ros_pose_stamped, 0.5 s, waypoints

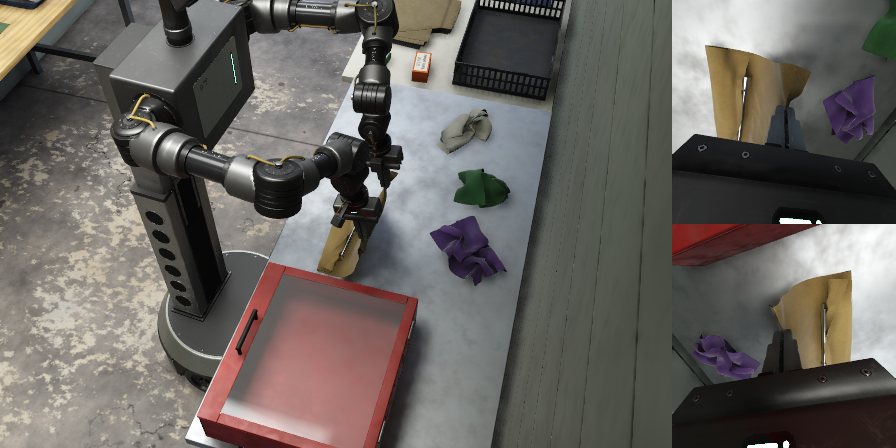R 554 -103 145, 17 1 -99, -98 -6 -17, 2. L 548 89 144, 17 0 -99, 98 5 17, 2. Base. Camera 928 -1167 1545, -25 59 -77, 93 36 -3
right_pose: {position: {x: 0.5539, y: -0.1029, z: 0.1445}, orientation: {x: -0.725, y: 0.684, z: -0.059, w: 0.060}}
right_gripper: {position: 0.0023}
left_pose: {position: {x: 0.5484, y: 0.0887, z: 0.1438}, orientation: {x: 0.685, y: 0.723, z: 0.059, w: 0.059}}
left_gripper: {position: 0.0019}
base: {forward: 0.0000, left: 0.0000, turn_left: 0.000}

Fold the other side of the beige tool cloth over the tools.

right_pose: {position: {x: 0.4788, y: -0.1052, z: 0.1580}, orientation: {x: -0.722, y: 0.681, z: -0.086, w: 0.088}}
right_gripper: {position: 0.0053}
left_pose: {position: {x: 0.4742, y: 0.0859, z: 0.1571}, orientation: {x: 0.682, y: 0.721, z: 0.086, w: 0.086}}
left_gripper: {position: 0.0012}
